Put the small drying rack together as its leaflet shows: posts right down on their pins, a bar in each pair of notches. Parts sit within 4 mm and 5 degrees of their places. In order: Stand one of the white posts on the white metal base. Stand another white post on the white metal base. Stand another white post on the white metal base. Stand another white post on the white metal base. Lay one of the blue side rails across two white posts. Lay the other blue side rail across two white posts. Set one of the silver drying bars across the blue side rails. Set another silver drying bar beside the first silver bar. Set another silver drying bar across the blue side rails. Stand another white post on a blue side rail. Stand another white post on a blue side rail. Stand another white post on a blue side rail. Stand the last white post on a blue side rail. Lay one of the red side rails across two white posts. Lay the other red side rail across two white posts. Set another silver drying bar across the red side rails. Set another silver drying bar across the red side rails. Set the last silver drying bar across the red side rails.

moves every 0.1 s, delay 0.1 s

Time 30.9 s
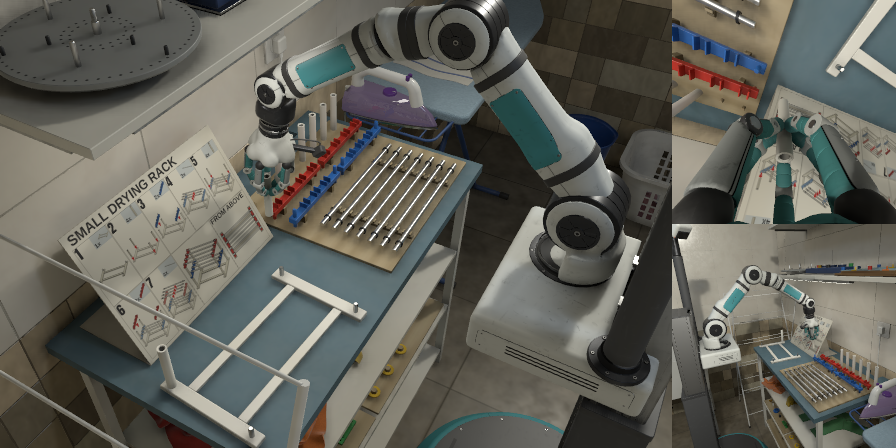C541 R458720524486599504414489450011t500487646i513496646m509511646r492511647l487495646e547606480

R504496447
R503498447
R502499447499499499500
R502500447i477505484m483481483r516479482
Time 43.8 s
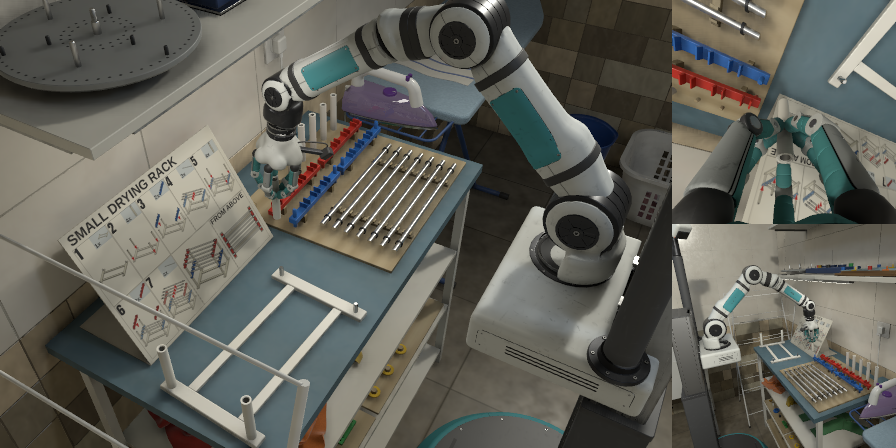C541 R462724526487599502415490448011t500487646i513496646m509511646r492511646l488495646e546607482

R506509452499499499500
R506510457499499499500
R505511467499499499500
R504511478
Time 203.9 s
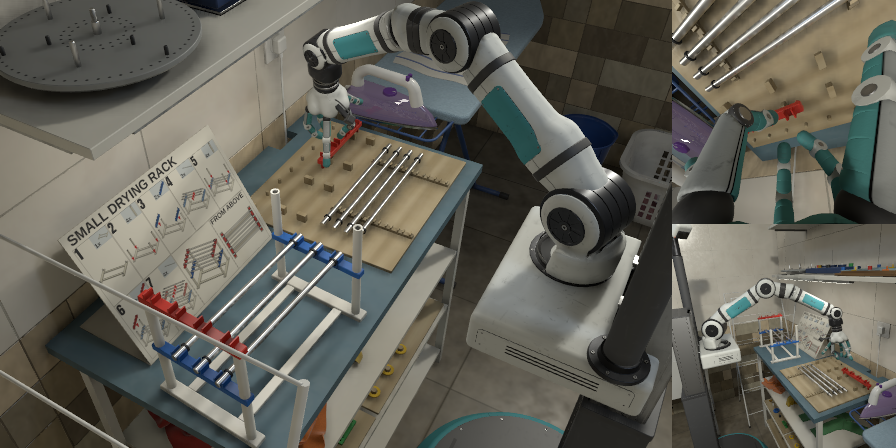C541 R492731600507598520408498540034t500475647i613463629m515520647r485520646l389464631e548633517

R511519541502506498500
R509517532502505499500
R506513522501504499500
R503506510
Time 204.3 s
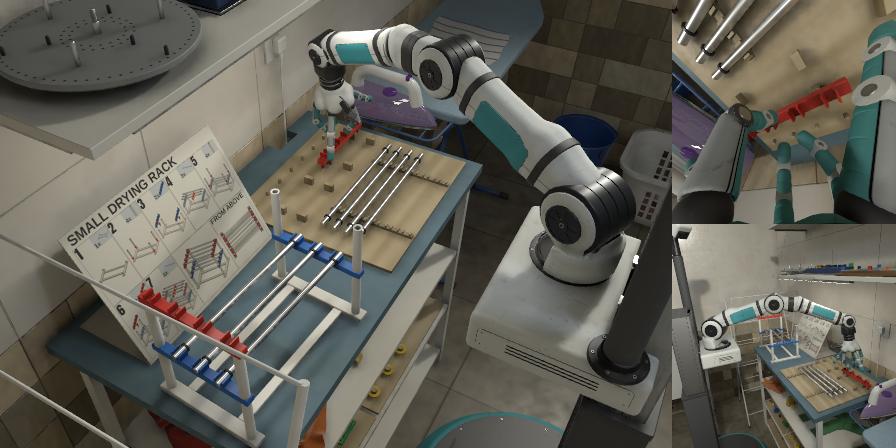C541 R496740617511597520412500548034t500475647i613463629m515520647r485520646l389464631e547651525

R501502502
hold
hold
hold
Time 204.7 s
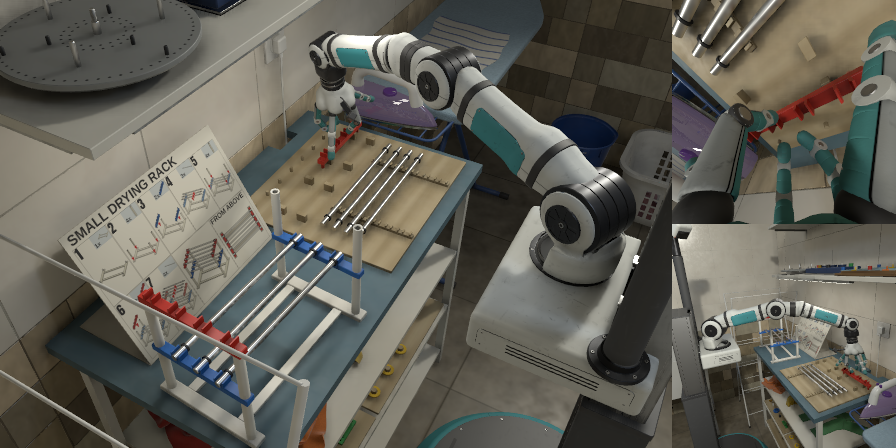C541 R497741619512597520413500549034t500475647i613463629m515520647r485520646l389464631e547653526

hold
R500498498
R500498497
hold
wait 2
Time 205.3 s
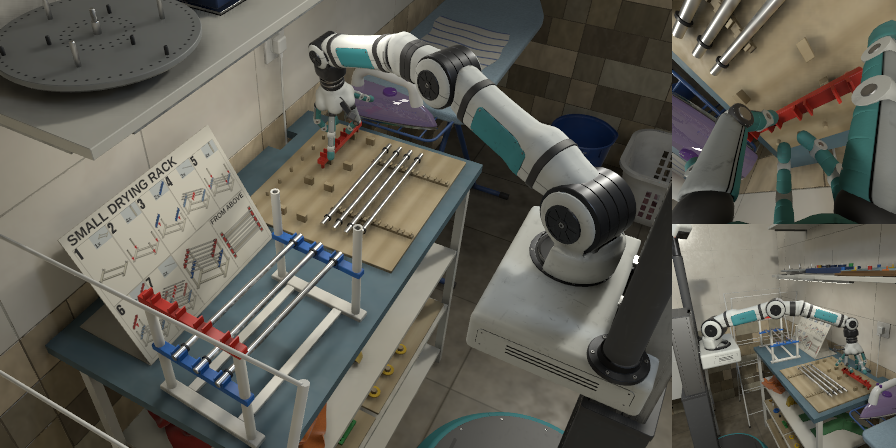C541 R496741618512597521413500549034t500475647i613463629m515520647r485520646l389464631e547652525

R501507500501500500500
R501515501
R501518500
R501517500t500502500m499499500
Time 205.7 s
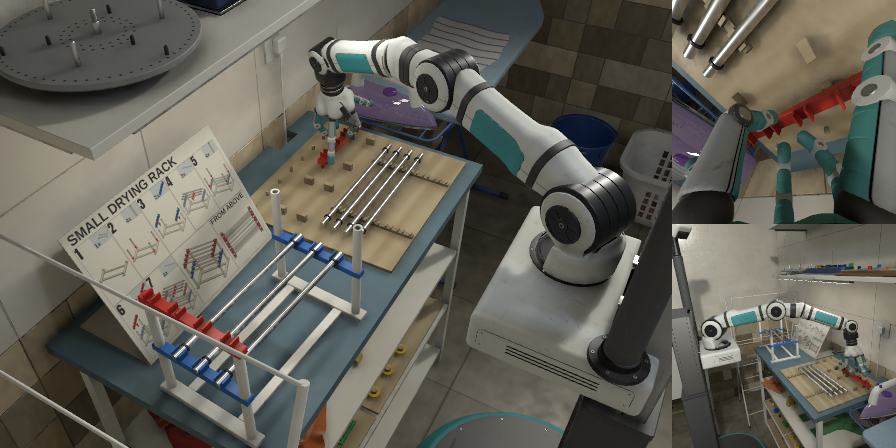C541 R496746619512597521413500549034t500475647i613463629m515520647r485520646l389464631e546656526

R501515499t500506500m497496500r502497501
R501511499
R501506499t500506500m497496500
Rt500506500m497496500r503495500
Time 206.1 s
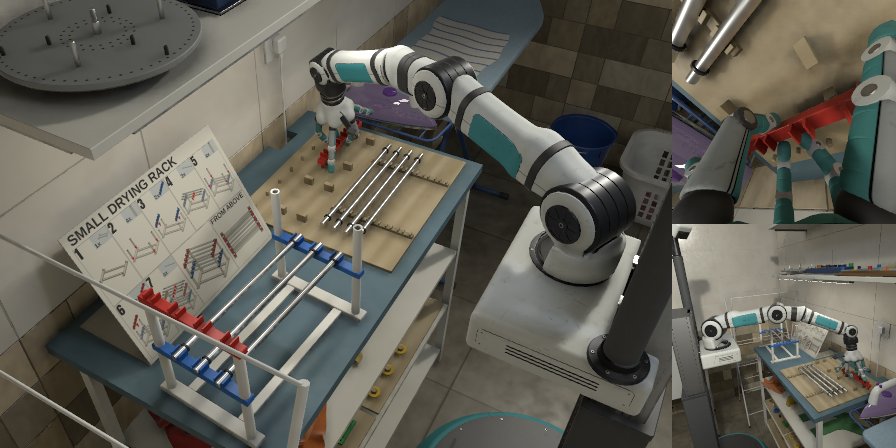C541 R497752619512597521413500549025t500481647i613463629m512517647r487518647l389464631e546659527

Rt500506500m497496500r503495500
Rt500501499m499499499r504495499
Rt500507496m496495497r503495497l499499499
Rt500518489i497501503m491487491r509488491l501500501
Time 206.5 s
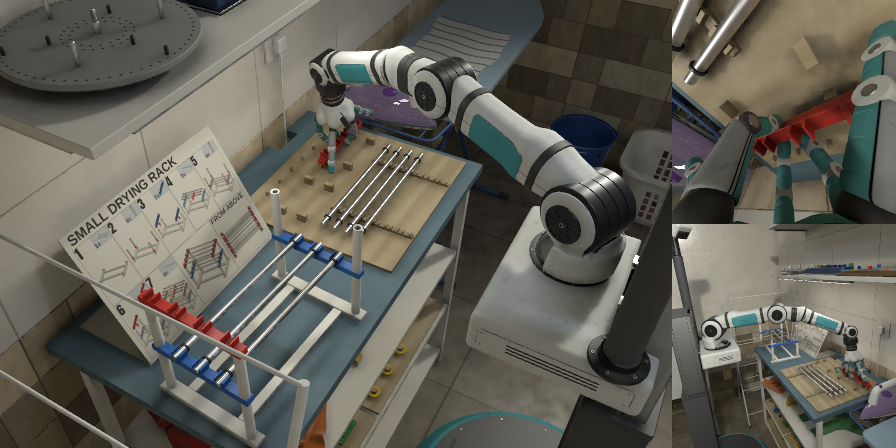C541 R497752619512597521413500549021t500483647i613463629m511516647r489515648l389464631e546659527

R500498499t500527482i494502505m487480486r513482486l504501504
R500492499t500529480i494502505m486479484r514480484l507502506
R501484497500499500500i494502505r511480485l507503506
R500477491500497500500t500527481i494502505m488478485r510479486l506502505
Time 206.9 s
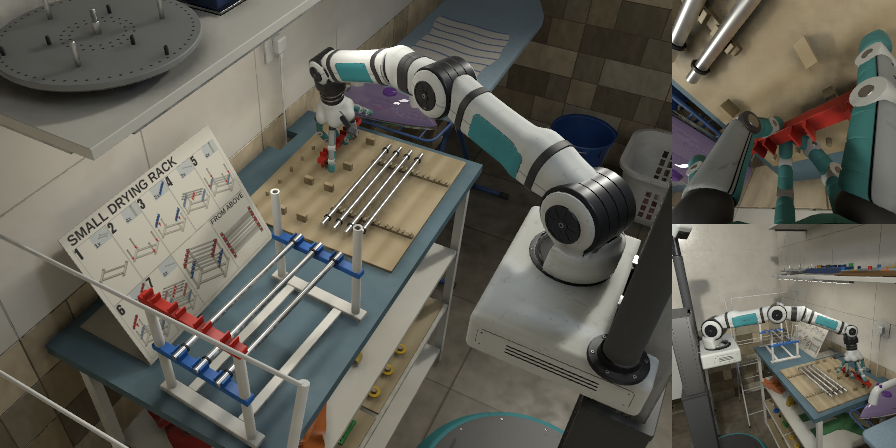C541 R497749618512597521412500548016t500485646i607465634m508515646r492515645l394465635e546656526

R499474482499495500500i494502505m489478485r509479486l505502504
R498473468498490500500i494502504l504501503
R498474457498486500500i495502504m490478485
R497475452498485500500
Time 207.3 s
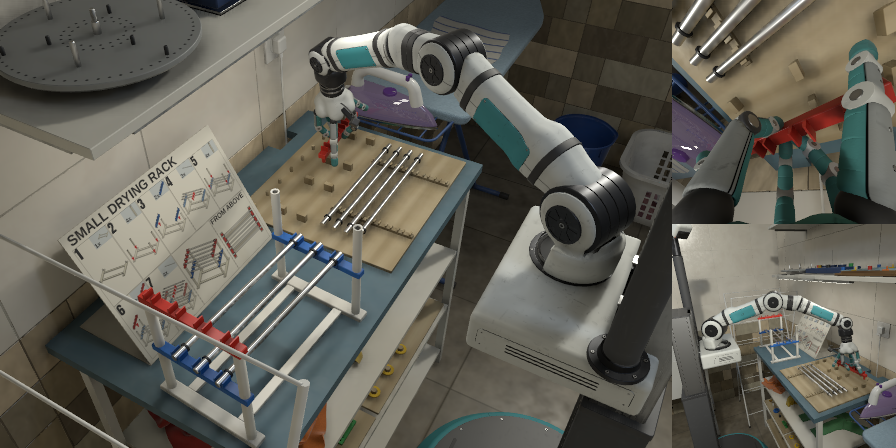C541 R495738606509597521406501535016t500485646i600467640m508515646r492515645l399467639e548636519

R497476450497484500500i496502503r508479486
R497477449497484500500i499500500m491477485
R497477449498484500500
R497477449498483500500i501500499l501500500
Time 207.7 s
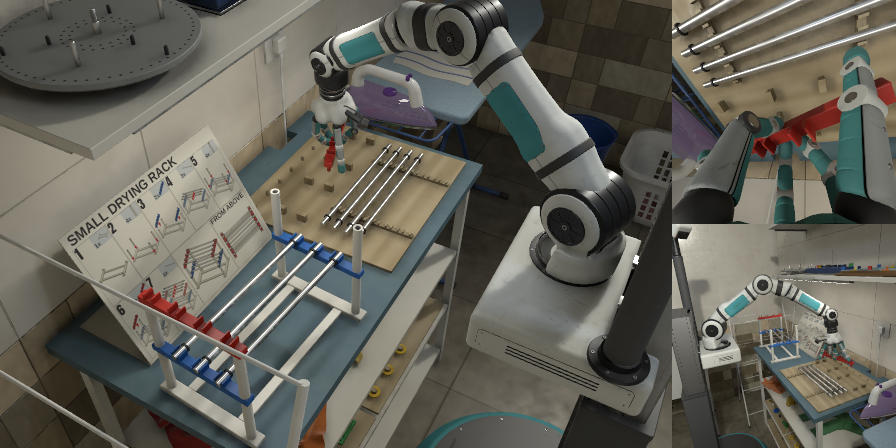C541 R493728584503598520401501511016t500485646i597468641m509515646r492515645l400467640e552617506

R496477449498483500500i497501502
R496477450498484500500i495502503m492477485r507478487
R497477450498484500500i496501502l504501502
R497477450499483501500l506502503
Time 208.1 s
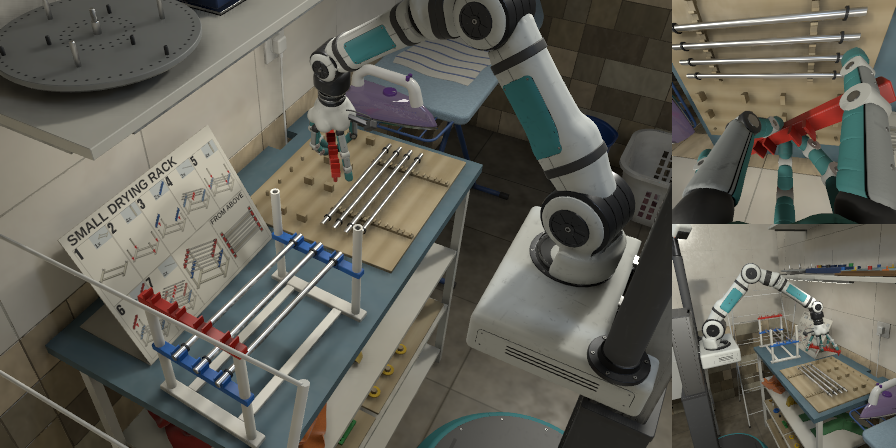C541 R491718561498598518401501486016t500485646i594470643m509514646r492515645l402468640e557604492

R497477450499483501500t500527480i498500501r506478486
R497477449499484500500i497501501m492476485l505502503
R496478449499484500500m493476485l505502503
R496478450499483501500
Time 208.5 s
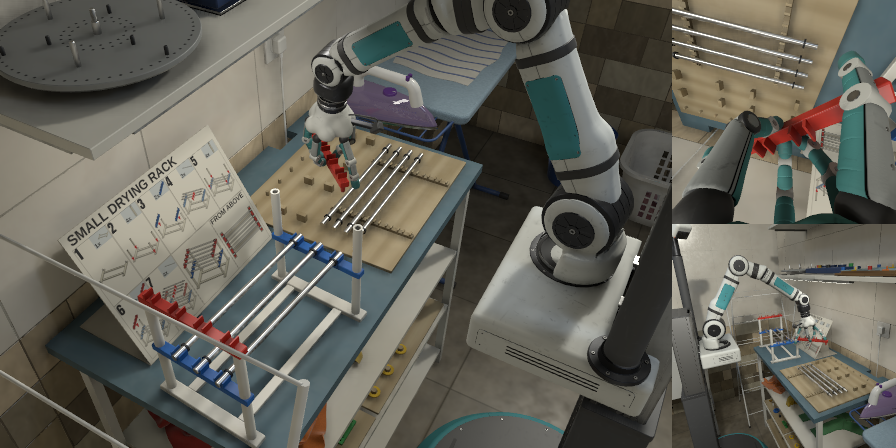C541 R489709539493598517408500461016t500485646i591470644m509514646r492514645l408470644e565595478

R497477451500483501500i498501501r505478487
R497477450500484501500
R497477450500484501500
R497478450501483501500
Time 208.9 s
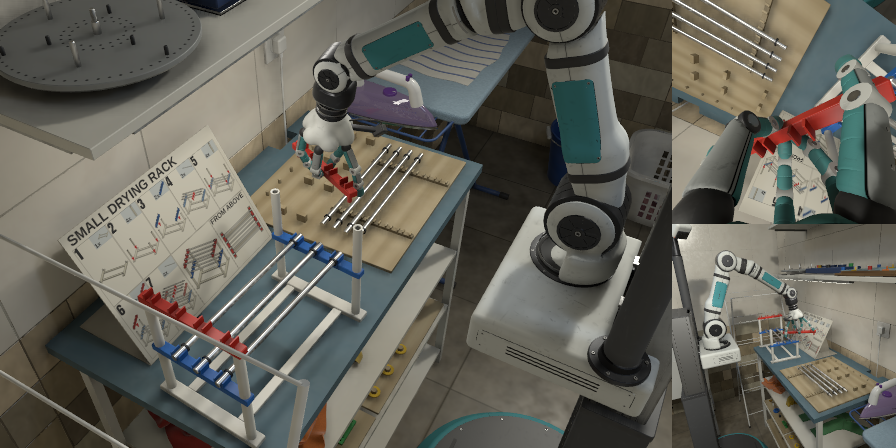C541 R487699517487598516420499439016t500484646i589471645m509514646r491514645l411471645e576589467

R497478450501483501500
R497479452501484501500m494477486r504479488
R497481455501485501500
R498488463500488500500
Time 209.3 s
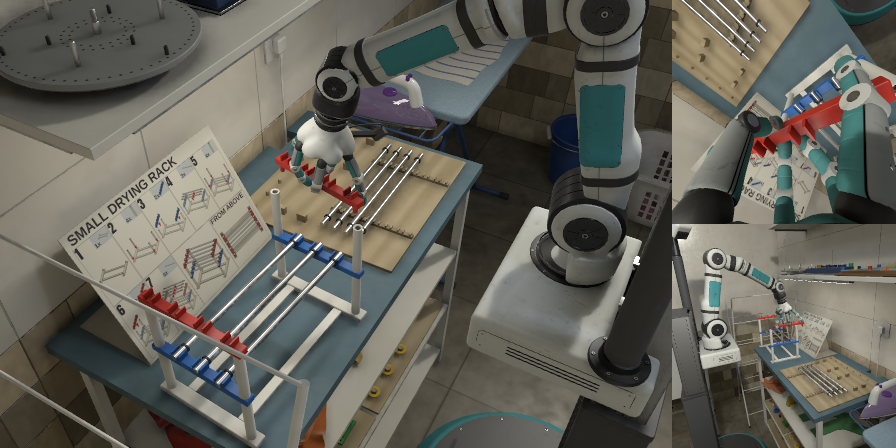C541 R485691495482597515438500422016t500484646i589471645m509514646r491514645l411471645e585587459

R499494473500491500500
R499498486500495501500
Rt500528479m495476486r503479488
hold
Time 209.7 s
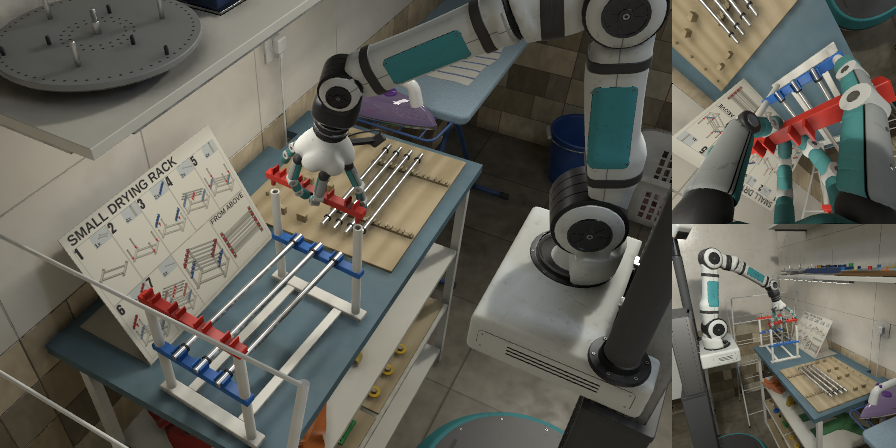C541 R484689487480597514445500417016t500484646i589471645m509514646r491514645l411471645e587586458

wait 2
Rm496476486r502479489
R502499502
hold
R502499502
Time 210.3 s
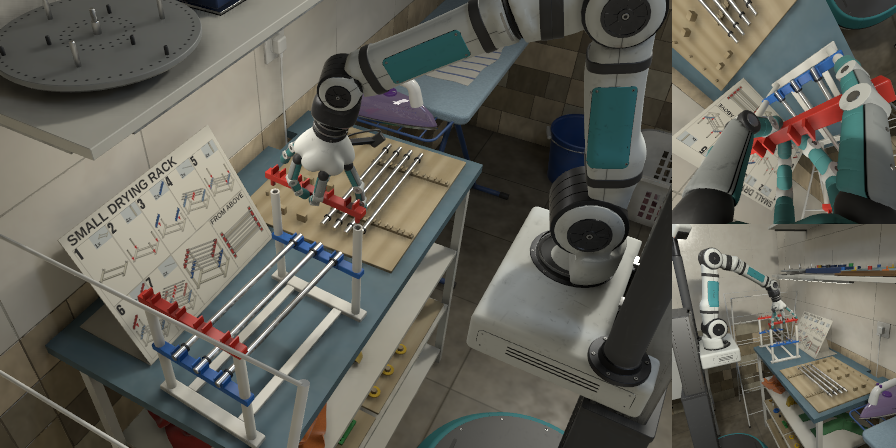C541 R484689488480597513445500417016t500484646i589471645m509514646r491514645l411471645e587586458

hold
Rm497476486r501479489
hold
R502501501500500499500
R502504501501500498500
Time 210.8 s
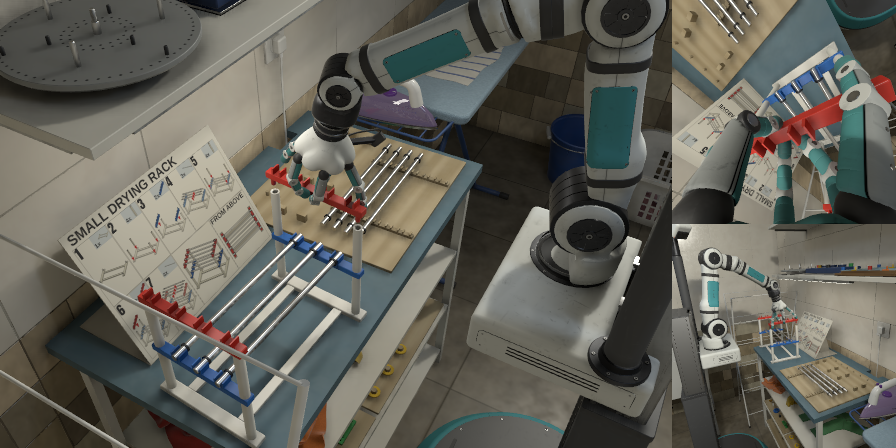C541 R484690488480597513445500417016t500484646i589471645m509513646r491514645l411471645e587586458

R501506501501500498500
R501507501501500498500t501529479m497476487r500479490
R501507501501500498500
R501506500
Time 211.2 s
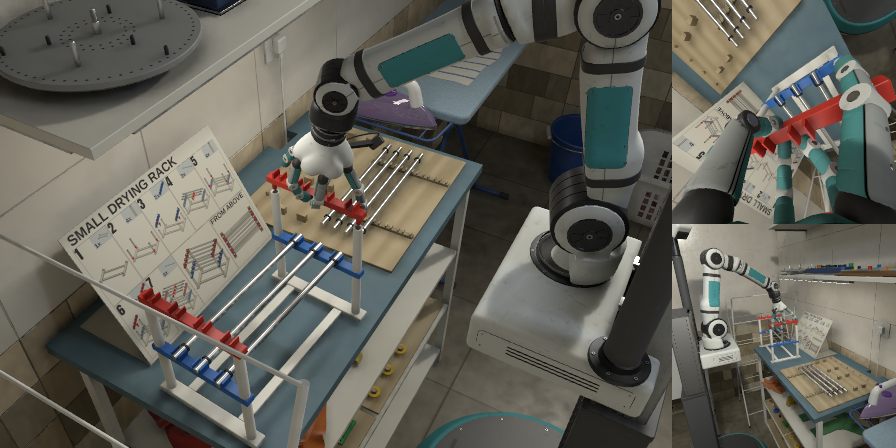C541 R484693488483597515445503417016t500484646i589471645m509513646r491514645l411471645e584587459

R502507500
R502508501
R502508501
R501507500m498476487r499479490
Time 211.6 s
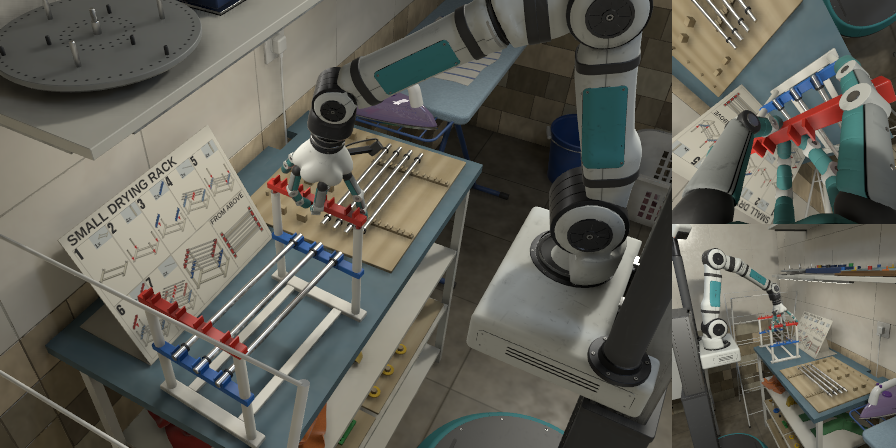C541 R485696488484598515445504417016t500484646i589471645m509514646r491514646l411471645e582587459

R501505500
hold
R502501501
R502501501
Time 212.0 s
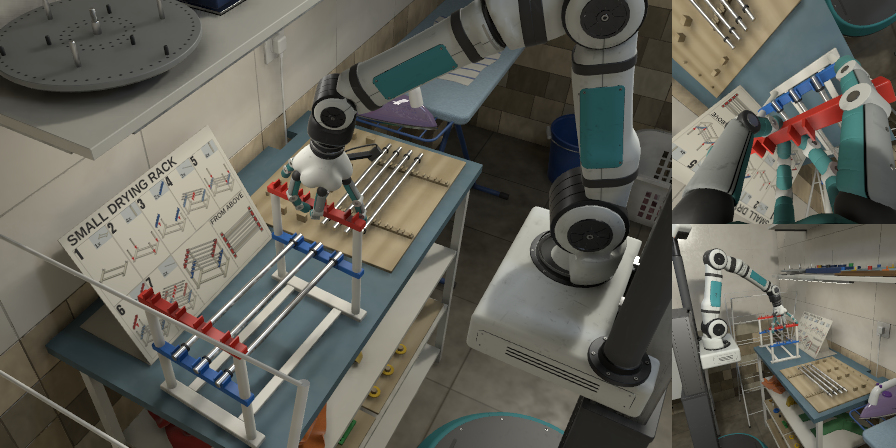C541 R484698488484597515445504417016t500484646i589471645m509513646r491514646l411471645e581587459

hold
Rt500517489m499486493r500488495
R502500501t500502499m500499499r500499499
Rt500499500m500501500r499500500
Rm501501500r499501500
Rt500500499
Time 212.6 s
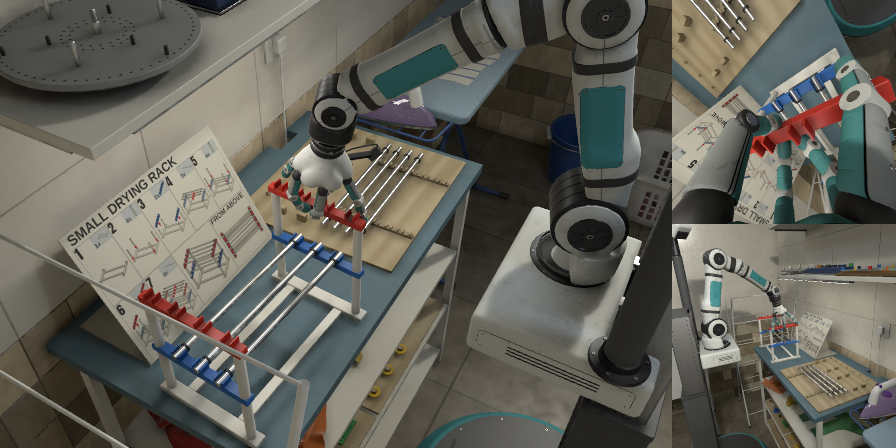C541 R485698488484598515445504417020t500482647i589471645m509515646r490515646l411471645e581587459

Rt500500499m502500500r499501500
R501499500t500496499m504503500r497503500
Rt500493499i512496494m506506500r494506500l489496493
Rt500493500i515495491l484495490
Rt500496501i514495491m503503501r497503501l483494489
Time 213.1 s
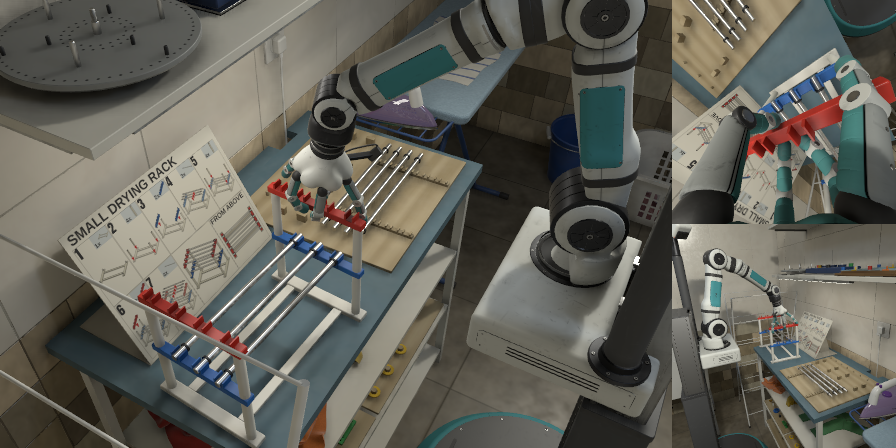C541 R484698488484598515445504417030t500477646i595469643m513519646r487519646l406469643e581587459

R502496501t500504501i515495488m498498501r502498501l484495488
R502490501t500505500m498497501r502498501
R501485501500501500500t500506500m497496500r503496500
R500482500500502500500t500504500m497496500r503496500
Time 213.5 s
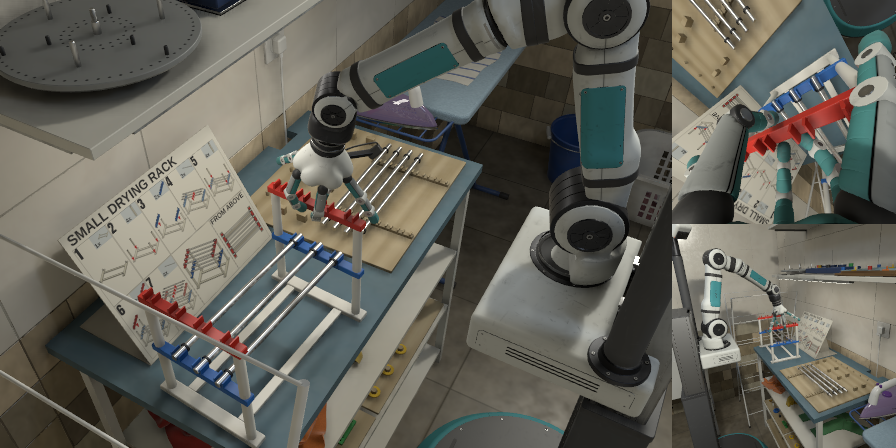C541 R485696488484598515444504417029t500479647i611464631m513519647r486519647l389464631e583587459

R498477498499503499500t500506497i500500499m497495497r503495497l501500500
R496469496498504498500t500501500i501500499m499499500r500499500l500500499
R494460496497506497500m499499500r501499500
R493453496496509496500
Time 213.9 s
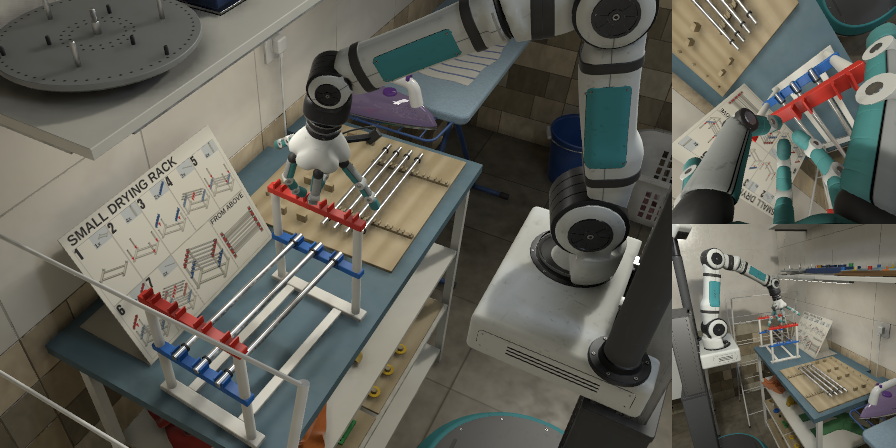C541 R483684487487598514440504420020t500483646i612464629m511515646r489515645l389464630e584587458

R496458501496512496500l500500501
R503474511496515497500l499500500
R510492523497517498500
R516509530498518500500
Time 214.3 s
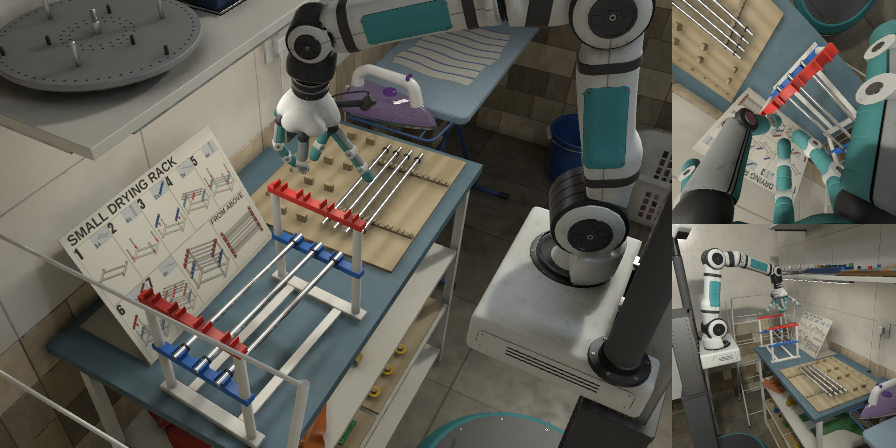C541 R482670489494599510425503433021t500481647i613463629m511515646r489515646l387463629e583587460

R520521534498517502500l499500499
R522527536498516503500
R522530536499516503500
R522533535500516503500
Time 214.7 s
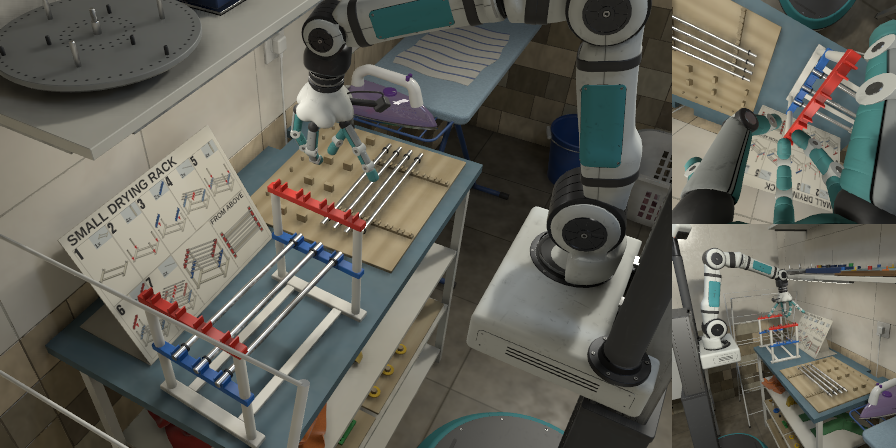C541 R490679504494599508411498455021t500481647i613463629m510515646r489515646l389464631e584587462

R522533535500515503500
R522532535499515503500
R522532535499515503500
R522533535499515502500
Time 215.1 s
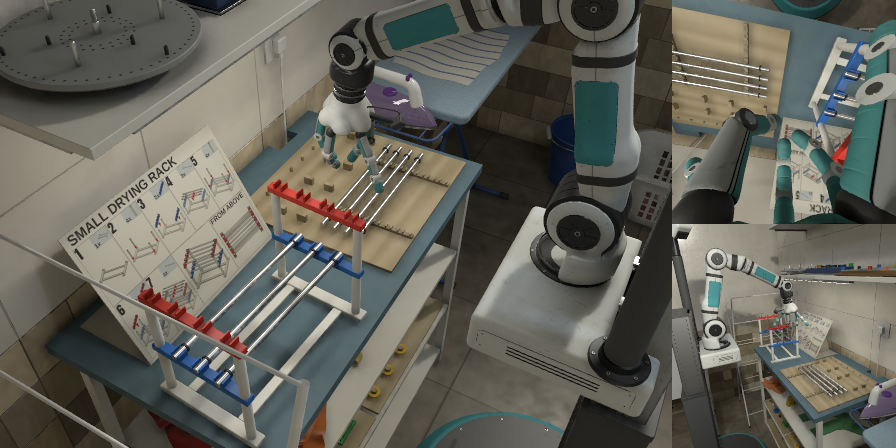C541 R499694519492599508403494477021t500481647i613463629m510515646r489515646l389464631e582588466

R521532535499515502500
R521533535499515503500
R522533534499515503500
R522532534499515503500
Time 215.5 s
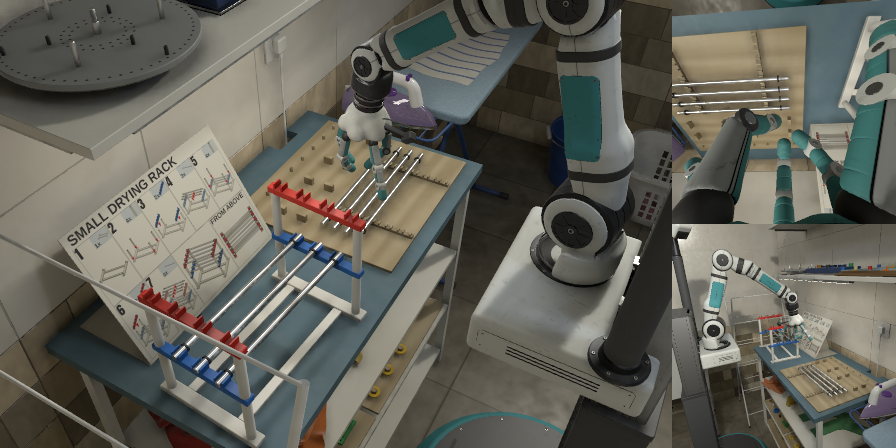C541 R508709535490599508401490500021t500481647i613463629m510515646r489515646l389464631e577590475

R522532535499515503500
R521532535499515503500
R521533534499514503500
R521533534499514502500
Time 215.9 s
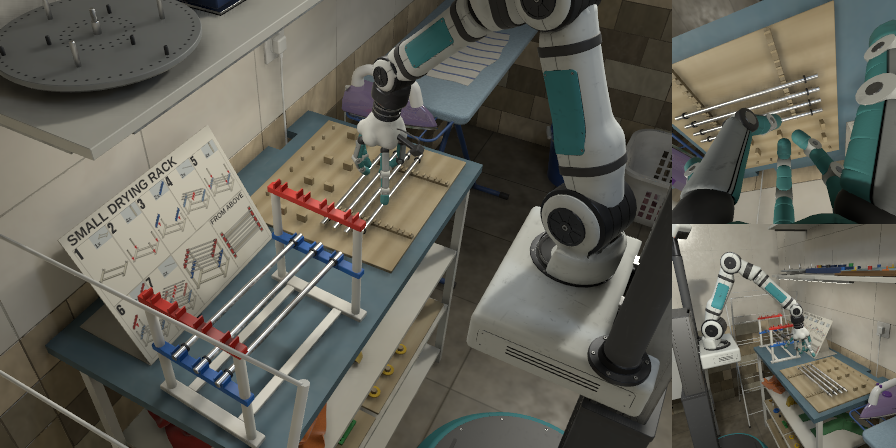C541 R517724550487599508404486523021t500481647i613463629m510515646r489515646l389464631e573595488

R521532533498514502500
R519531530499513503500
R516528525499511502500
R512523518499508501500
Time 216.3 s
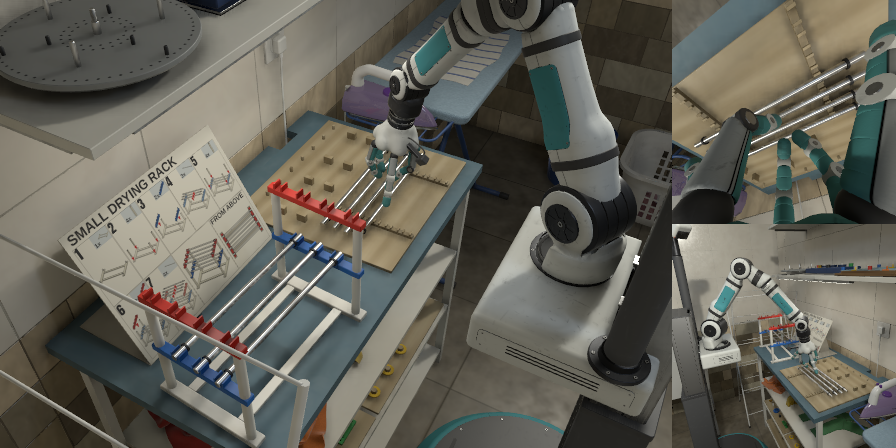C541 R526739564485599508411483542021t500481647i613463629m510515646r489515646l389464631e571603501

R507516510500505501500
R504507503
hold
hold
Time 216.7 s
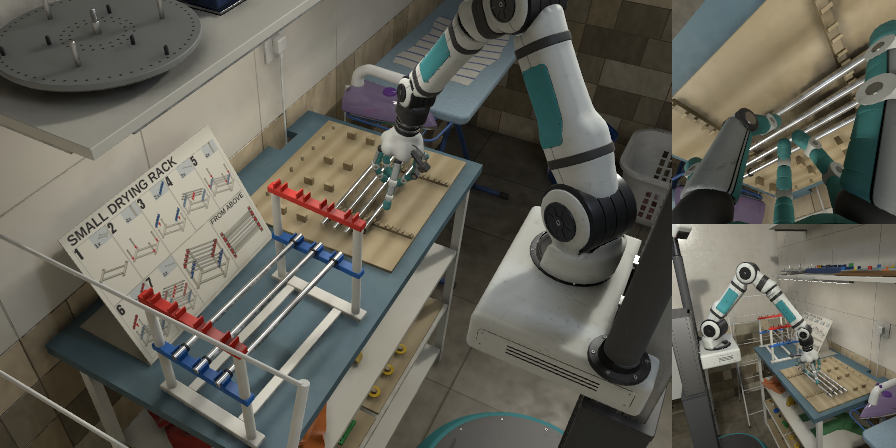C541 R528745568485599508414483548021t500481647i613463629m510515646r489515646l389464631e570606505

hold
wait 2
R500499499
R500499498
hold
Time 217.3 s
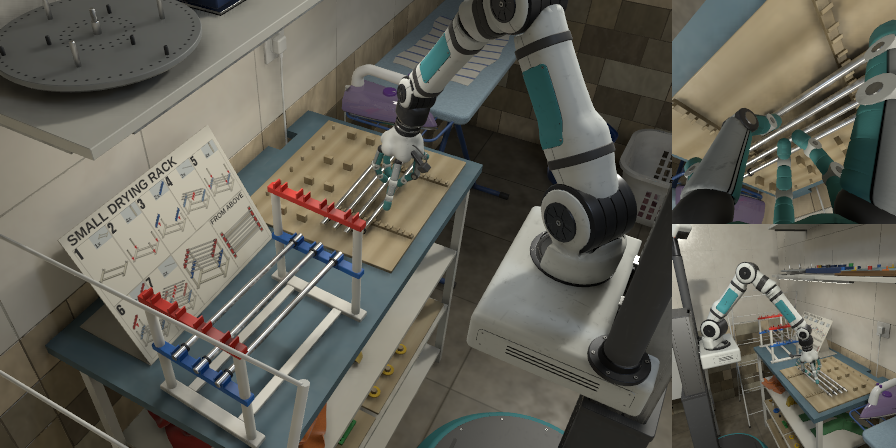C541 R528744568485599508414483548021t500481647i613463629m510515646r489515646l389464631e570605505

hold
hold
R501506501
R501514502
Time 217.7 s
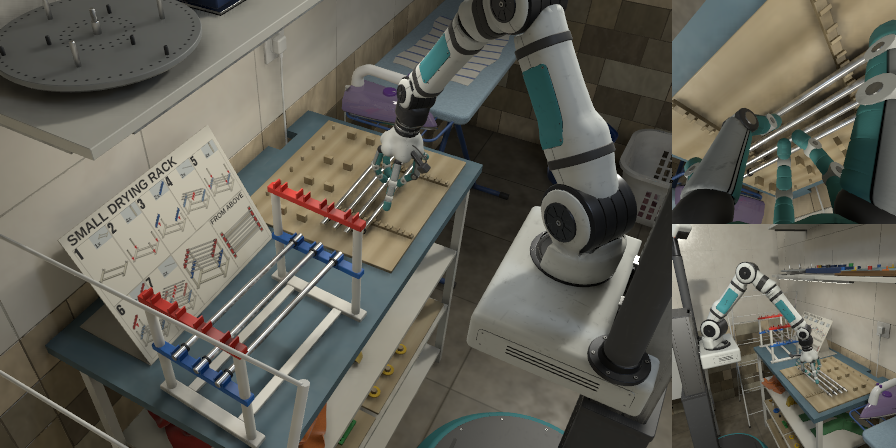C541 R528745568485598508414483548021t500481647i613463629m510515646r489515646l389464631e570606505

R501518501
R501517500
R501514500501501500500
R501510500t500502500m499499500r500499500l499499498
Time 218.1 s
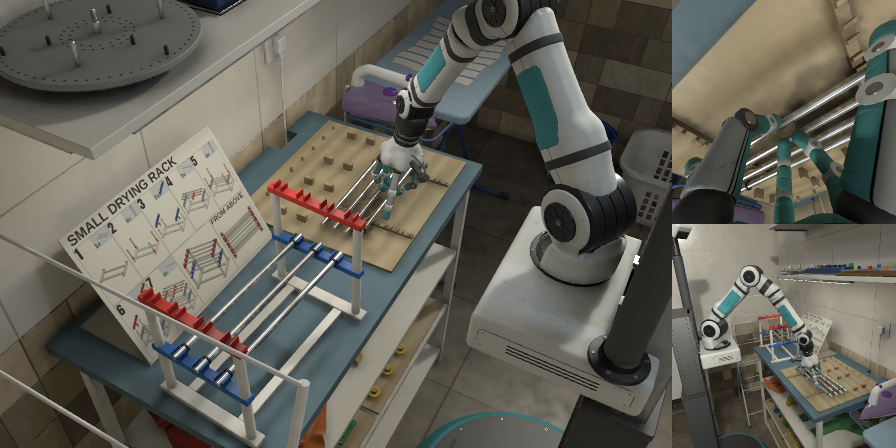C541 R528753569485599508414483548021t500481647i613463629m510515646r489515646l389464631e568610509

R500506499t500505500m497496500r502496500
Rt500505500
Rt500506500m497496500r503496500
Rt500506500m497496500r503496500
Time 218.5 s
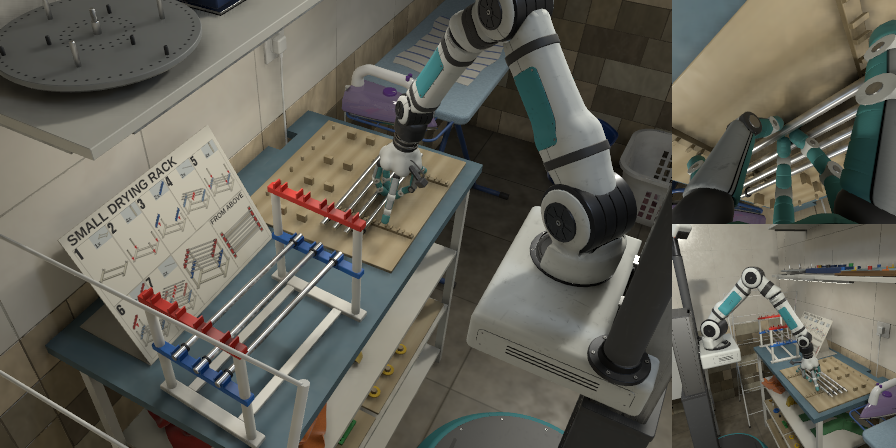C541 R528755569485598509414483548013t500486647i613463629m508512647r491512647l391464633e567611510

Rt500501499m499499500r501500500
R501500500t500508495i498501502m496494496r504495496l497499497
Rt500515490i494502505m493488491r507489492l500501500
Rt500520487m490485488r509486489l503501503
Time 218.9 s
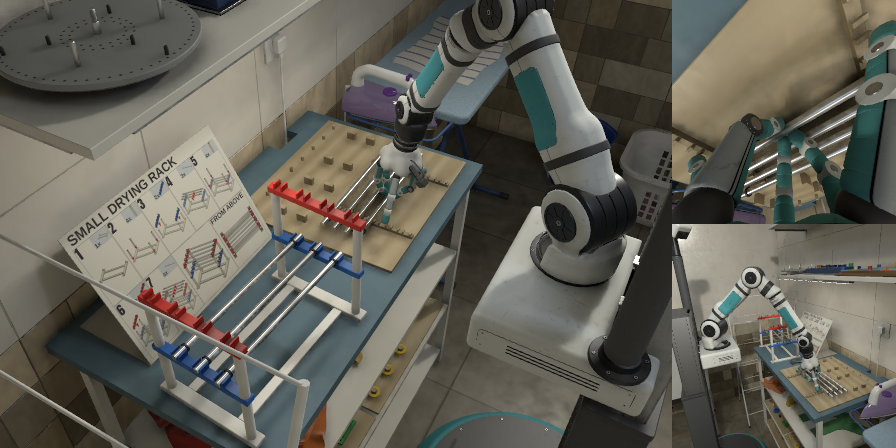C541 R528755569485598509414483548009t500487647i611464630m507510646r493511646l392465634e567611510

R501498499i494502505m491486489l505502504
R501492499i494502505m491486490r508487491l505501503
R499485498i494502505m492486491l505501503
R489478494500500501500i494502504l506502504
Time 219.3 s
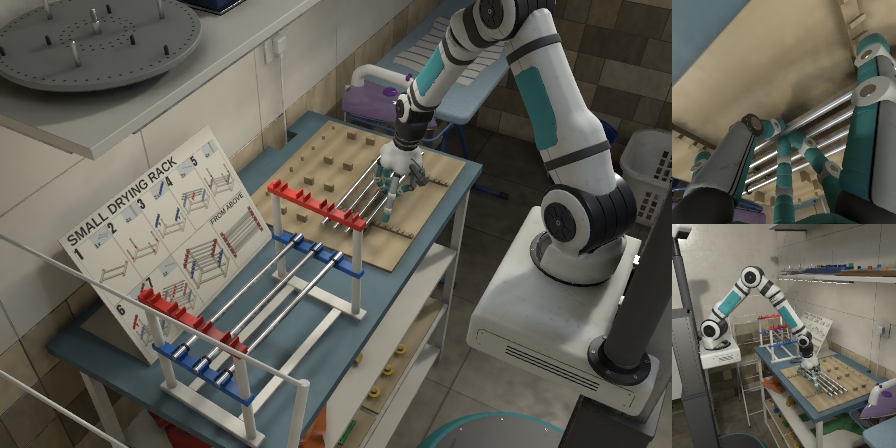C541 R528752568485598509414483548008t500488646i604466636m506510646r493510645l399467638e568609509

R478473489500501502500i494502504l506502504
R468471485501502503500i493502504m492486490r507487492l506502504
R462471482501502503500i493502504l505502503
R459471480501502504500i493502504l504501502
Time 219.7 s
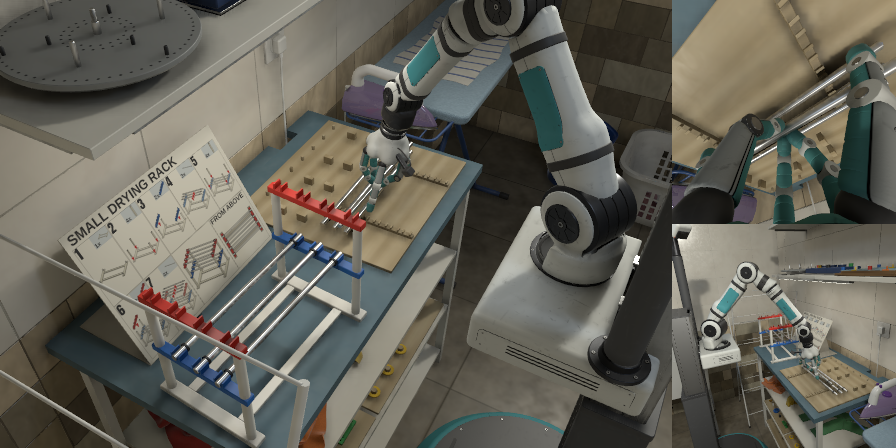C541 R515740563482598510416479550008t500488646i597469641m506510646r493510646l405469642e566604500

R458471480501502504500i494502503
R458472480501502504500i494502503m493486490l503501501
R458472480501502504500
R460471479501502504500l503501501
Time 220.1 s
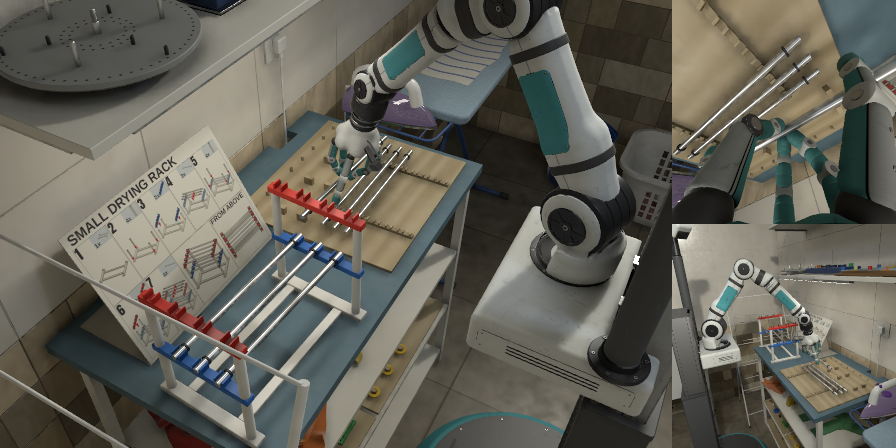C541 R495728554477596513419473552008t500488646i590471645m506510646r493510646l409470644e563600491

R461470478501502505500
R462469477501502505500
R464469475501502505500
R466468474502502505500
